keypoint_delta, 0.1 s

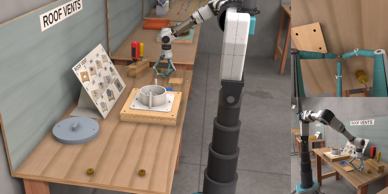R 133 856 2051, 0 100 0, -62 0 79, 20, tips 0 -17 168, 14 8 168, -14 8 168. Base. Camera 850, 0 43 90, 100 0 0

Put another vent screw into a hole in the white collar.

R500514499498499505503499497t500500500i500500500m500500500 B500500500
